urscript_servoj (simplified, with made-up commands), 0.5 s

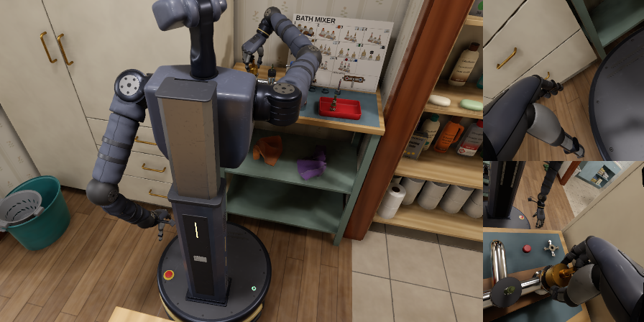R joints 88 17 -76 53 118 -103 -92, 570 -77 975, 0 1 -100, -70 72 1, 24, tips 16 18 125, 15 71 126, 6 43 74, -10 40 66, -22 39 60. L joints -46 13 -13 74 52 15 -36, 68 242 409, 0 0 -100, -100 0 0, 96, tips 15 12 123, 21 -106 124, 4 -106 125, -13 -107 122, -28 -104 102. Torso joints 626. Base. Camera -770 -228 1673, 72 10 -68, 16 -99 1
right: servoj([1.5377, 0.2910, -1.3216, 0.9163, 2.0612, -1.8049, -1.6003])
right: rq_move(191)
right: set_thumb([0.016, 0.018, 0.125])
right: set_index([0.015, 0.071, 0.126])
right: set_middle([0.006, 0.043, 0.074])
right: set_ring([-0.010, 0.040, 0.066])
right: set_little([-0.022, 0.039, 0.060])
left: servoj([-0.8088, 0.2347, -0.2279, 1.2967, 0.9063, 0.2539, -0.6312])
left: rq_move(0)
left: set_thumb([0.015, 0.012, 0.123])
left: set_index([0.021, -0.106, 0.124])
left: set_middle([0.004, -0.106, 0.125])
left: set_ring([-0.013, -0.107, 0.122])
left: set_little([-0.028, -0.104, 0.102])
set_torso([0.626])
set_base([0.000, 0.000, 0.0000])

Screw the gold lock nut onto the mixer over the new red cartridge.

right: servoj([1.5166, 0.4311, -1.3200, 1.1322, 2.0491, -1.5599, -1.2445])
right: rq_move(237)
right: set_thumb([0.016, 0.035, 0.121])
right: set_index([0.017, 0.056, 0.121])
right: set_middle([0.006, 0.043, 0.069])
right: set_ring([-0.010, 0.040, 0.061])
right: set_little([-0.020, 0.039, 0.054])
left: servoj([-0.8068, 0.2350, -0.2293, 1.2938, 0.9061, 0.2552, -0.6301])
set_base([0.000, 0.000, 0.0001])
